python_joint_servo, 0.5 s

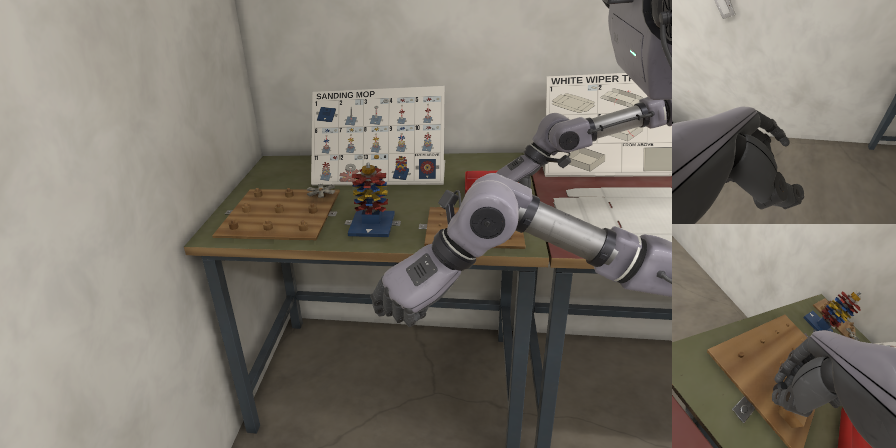R joints -46 18 124 17 -40 -8, 218 -303 827, -1 0 -100, 96 27 -1, 9, tips 15 36 124, 21 59 125, 5 60 125, -11 40 60, -27 38 55. L joints -12 10 126 4 -76 45, 420 294 960, 14 -33 -93, -85 -52 6, 36, tips 15 -11 124, 24 -82 126, 5 -43 74, -11 -40 66, -27 -38 59. Torso joints 553. Base. Camera 321 984 1494, 24 -85 -47, -97 -22 -10
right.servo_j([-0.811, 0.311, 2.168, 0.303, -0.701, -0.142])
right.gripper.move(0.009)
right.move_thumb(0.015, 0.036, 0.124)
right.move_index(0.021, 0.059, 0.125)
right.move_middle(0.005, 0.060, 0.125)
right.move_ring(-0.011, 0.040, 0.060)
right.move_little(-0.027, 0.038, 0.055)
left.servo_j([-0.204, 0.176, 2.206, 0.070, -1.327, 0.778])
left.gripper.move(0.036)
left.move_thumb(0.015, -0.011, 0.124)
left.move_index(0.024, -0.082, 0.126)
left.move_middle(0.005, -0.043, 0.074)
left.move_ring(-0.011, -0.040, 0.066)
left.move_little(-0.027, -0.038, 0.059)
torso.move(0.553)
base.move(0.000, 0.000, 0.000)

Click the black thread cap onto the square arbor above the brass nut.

right.servo_j([-0.435, 0.210, 2.216, 0.287, -1.134, -0.155])
right.gripper.move(0.000)
right.move_thumb(0.017, 0.056, 0.116)
right.move_index(0.020, 0.048, 0.122)
right.move_middle(0.005, 0.051, 0.121)
right.move_ring(-0.012, 0.042, 0.056)
right.move_little(-0.027, 0.039, 0.052)
left.servo_j([-0.204, 0.174, 2.206, 0.069, -1.327, 0.777])
left.move_index(0.023, -0.082, 0.126)
left.move_middle(0.005, -0.044, 0.073)
